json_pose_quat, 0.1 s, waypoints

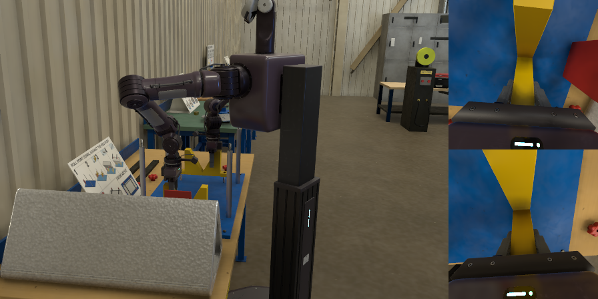R 441 -178 95, 1 1 -100, 50 -86 0, 40. L 326 218 85, 0 0 -100, -50 86 0, 40. Base. Camera -799 1380 715, 58 -77 -27, -80 -60 2
{"right": {"position": [0.441, -0.178, 0.095], "rotation": [0.003, -0.965, -0.260, -0.003], "gripper": 0.040}, "left": {"position": [0.326, 0.218, 0.085], "rotation": [0.002, 0.261, -0.965, -0.001], "gripper": 0.040}, "base": [0.000, 0.000, 0.000]}

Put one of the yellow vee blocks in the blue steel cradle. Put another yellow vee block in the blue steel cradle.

{"right": {"position": [0.442, -0.178, 0.098], "rotation": [0.003, -0.966, -0.259, -0.010], "gripper": 0.030}, "left": {"position": [0.325, 0.217, 0.085], "rotation": [0.007, 0.261, -0.965, 0.004], "gripper": 0.030}, "base": [-0.001, 0.000, 0.000]}
